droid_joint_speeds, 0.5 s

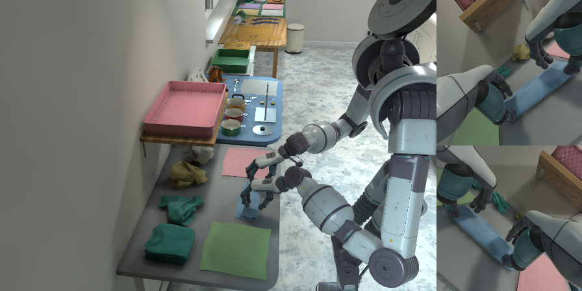R joints 12 31 -41 127 -13 -66 42, 486 -65 802, 24 -1 -97, 95 19 23, 36, tips 21 30 153, 30 86 155, 6 86 154. L joints 13 35 -40 127 -12 -65 46, 492 95 801, 24 1 -97, -96 16 -23, 36, tips 21 -30 153, 30 -86 154, 6 -86 155. Torso joints 535. Base. Camera 456 1285 1892, 13 -82 -56, -99 -15 -1

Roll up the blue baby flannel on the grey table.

[-0.03, -0.01, -0.01, -0.08, -0.07, 0.09, 0.05, 0.70, 0.000, 0.000, 0.000, 0.000, 0.000, 0.000, 0.000, 0.000, 0.000, -0.03, -0.01, -0.02, -0.08, -0.06, 0.10, 0.02, 0.70, 0.000, 0.000, 0.000, 0.000, 0.000, 0.000, 0.000, 0.000, 0.000, 0.000, 0.000, 0.000, 0.000]
